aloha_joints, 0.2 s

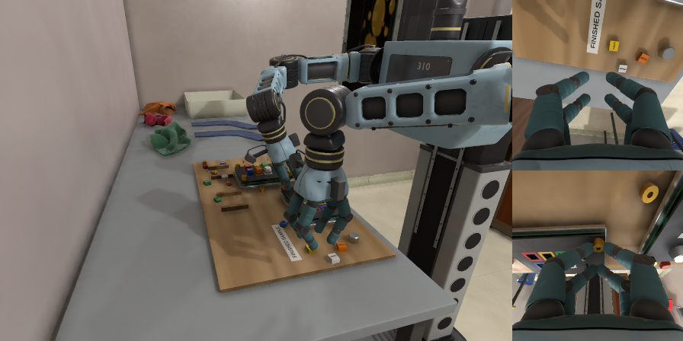R joints 87 22 -98 87 -73 89 -23, 405 -44 60, -36 1 -93, -4 -100 0, 10, tips 18 -12 131, 19 14 131, -19 5 130, -19 -6 130. L joints 104 54 -110 105 -85 79 -121, 472 233 92, 0 0 -100, -99 -16 0, 22, tips 19 19 131, 19 -19 131, -19 -19 131, -19 19 131. Torso joints 647. Base. Camera 693 629 403, -25 -89 -39, -96 27 0
[1.808, 0.935, -1.924, 1.831, -1.481, 1.376, -2.119, 0.19, 0.019, 0.019, 0.131, 0.019, -0.019, 0.131, -0.019, -0.019, 0.131, -0.019, 0.019, 0.131, 1.517, 0.376, -1.709, 1.524, -1.272, 1.553, -0.402, 0.09, 0.018, -0.012, 0.131, 0.019, 0.014, 0.131, -0.019, 0.005, 0.130, -0.019, -0.006, 0.130, 0.647, 0.000, 0.000, 0.000]

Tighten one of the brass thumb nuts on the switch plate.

[1.808, 0.936, -1.924, 1.833, -1.482, 1.377, -2.118, 0.19, 0.019, 0.019, 0.131, 0.019, -0.019, 0.131, -0.019, -0.019, 0.131, -0.019, 0.018, 0.131, 1.507, 0.526, -1.699, 1.675, -1.277, 1.327, 0.213, 0.00, 0.018, -0.005, 0.127, 0.019, 0.001, 0.126, -0.019, -0.007, 0.124, -0.019, 0.005, 0.125, 0.647, 0.000, 0.000, 0.000]
